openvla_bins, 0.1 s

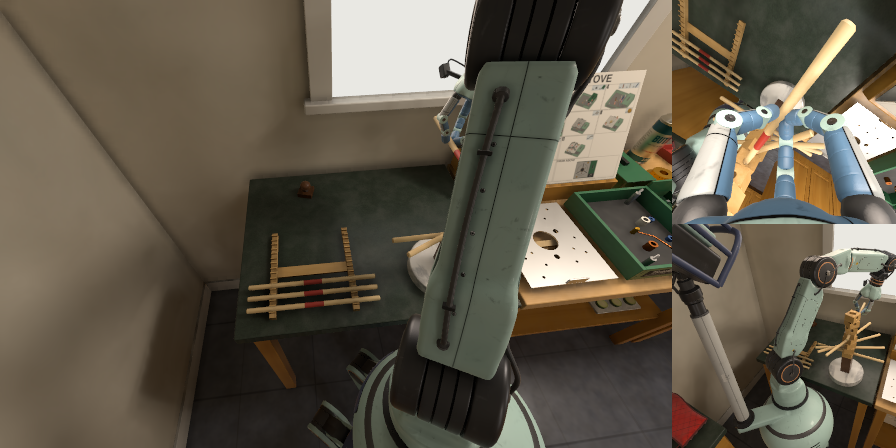R 264 -193 656, -22 74 64, 96 6 26, 5, tips 0 -14 145, 5 7 142, -6 7 143. Base. Head -52 51. Camera 682, 0 -63 -78

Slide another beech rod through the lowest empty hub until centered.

129 135 123 128 128 128 0 128 128 128 128 128 128 128 128 128 128 128 128 128 128
